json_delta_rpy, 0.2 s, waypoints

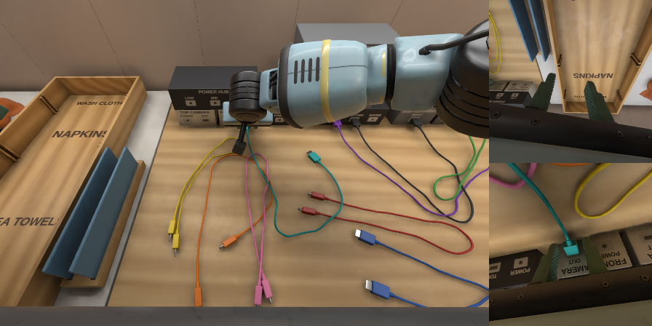R 648 -7 29, 56 0 -83, 0 100 0, 37. L 461 389 236, 26 -7 -96, 26 97 0, 45. Base. Head 0 53. Camera 211 0 430, 60 0 -80, 0 -100 0

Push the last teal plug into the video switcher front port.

{"right": {"position": {"x": -5.0, "y": 0.0, "z": 10.0}, "rotation": {"roll": -0.1, "pitch": -0.1, "yaw": -0.2}}, "left": {"position": {"x": 0.0, "y": 0.2, "z": -0.8}}, "base": {"forward": 0.4, "left": 0.5, "turn_left": 0.0}, "head": {"pan": 0.0, "tilt": -0.1}}
